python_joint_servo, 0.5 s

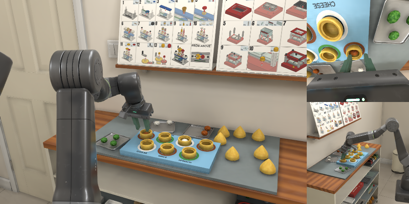R joints -9 33 72 -8 57 25, 667 4 895, 34 -7 -94, 21 98 0, 34. Torso joints 266. Base. Camera -307 -278 1385, 91 22 -35, 22 -98 -4
arm.servo_j([-0.159, 0.568, 1.258, -0.144, 0.989, 0.428])
arm.gripper.move(0.034)
torso.move(0.266)
base.move(0.000, 0.000, 0.000)

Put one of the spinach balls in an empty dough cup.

arm.servo_j([-0.289, 0.706, 0.984, -0.025, 1.404, 0.503])
